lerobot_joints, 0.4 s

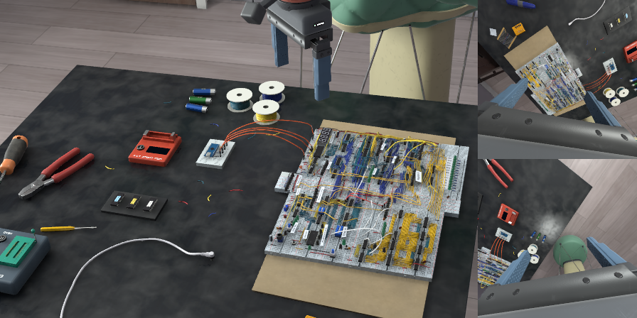R joints 108 25 -84 108 -71 97 -95, 639 56 328, 0 0 -100, 0 -100 0, 110. L joints 157 85 -136 105 100 -109 19, 588 666 312, 0 0 -100, 0 -100 0, 110. Torso joints 506. Camera 1094 1572 919, -32 -74 -59, -89 45 -8
{"right_j1.pos": 108.0, "right_j2.pos": 25.0, "right_j3.pos": -84.4, "right_j4.pos": 107.7, "right_j5.pos": -70.7, "right_j6.pos": 97.1, "right_j7.pos": -95.2, "right_grip.pos": 100, "left_j1.pos": 156.9, "left_j2.pos": 85.3, "left_j3.pos": -136.0, "left_j4.pos": 104.8, "left_j5.pos": 99.5, "left_j6.pos": -108.6, "left_j7.pos": 19.0, "left_grip.pos": 100, "t1.pos": 506.2}

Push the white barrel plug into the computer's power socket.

{"right_j1.pos": 108.0, "right_j2.pos": 25.0, "right_j3.pos": -84.3, "right_j4.pos": 107.7, "right_j5.pos": -70.6, "right_j6.pos": 97.2, "right_j7.pos": -95.2, "right_grip.pos": 100, "left_j1.pos": 151.7, "left_j2.pos": 85.0, "left_j3.pos": -132.0, "left_j4.pos": 104.3, "left_j5.pos": 99.2, "left_j6.pos": -107.6, "left_j7.pos": 25.9, "left_grip.pos": 100, "t1.pos": 505.0}
